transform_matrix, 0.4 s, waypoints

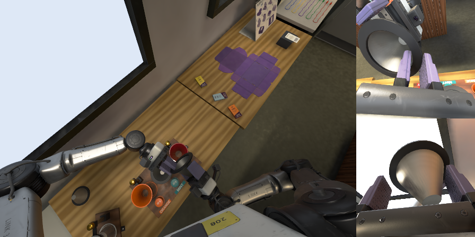R 213 -57 413, 90 40 18, 6 30 -95, 94. L 236 1 393, -80 -57 -22, -41 77 -49, 18. Base. Head -20 69. Camera 213 -19 962, 34 -12 -93, -34 -94 0
right matrix: 0.434 0.057 0.899 0.213 -0.867 0.297 0.400 -0.057 -0.245 -0.953 0.178 0.413; gripper: 0.094
left matrix: -0.444 -0.412 -0.795 0.236 0.304 0.766 -0.567 0.001 0.843 -0.493 -0.215 0.393; gripper: 0.018
base: 0.000 0.000 0.000
head: -0.349 1.200

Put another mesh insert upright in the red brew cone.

right matrix: 0.434 0.057 0.899 0.161 -0.867 0.297 0.400 -0.082 -0.244 -0.953 0.178 0.407
left matrix: -0.483 -0.390 -0.784 0.239 0.283 0.778 -0.561 -0.001 0.828 -0.493 -0.266 0.391; gripper: 0.014
head: -0.348 1.200
